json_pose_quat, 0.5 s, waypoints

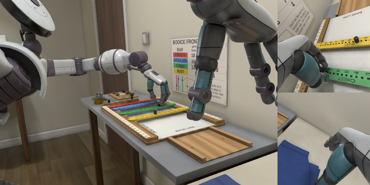R 479 -710 268, 0 0 -100, 100 0 0, 119, tips 21 -14 152, 30 130 154, 6 130 155. L 748 149 53, 1 0 -100, -63 77 0, 13, tips 21 -41 152, 30 -74 154, 5 -75 155. Camera 224 -984 363, 34 92 -20, 93 -36 -6
{"right": {"position": [0.479, -0.710, 0.268], "rotation": [0.001, 0.707, 0.707, 0.000], "gripper": 0.119, "thumb": [0.021, -0.014, 0.152], "index": [0.030, 0.130, 0.154], "middle": [0.006, 0.130, 0.155]}, "left": {"position": [0.748, 0.149, 0.053], "rotation": [0.005, -0.336, 0.942, -0.001], "gripper": 0.013, "thumb": [0.021, -0.041, 0.152], "index": [0.030, -0.074, 0.154], "middle": [0.005, -0.075, 0.155]}}

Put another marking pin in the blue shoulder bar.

{"left": {"position": [0.713, 0.297, 0.076], "rotation": [0.003, -0.336, 0.942, -0.003], "gripper": 0.017, "thumb": [0.021, -0.039, 0.153], "index": [0.030, -0.076, 0.155], "middle": [0.006, -0.076, 0.154]}}
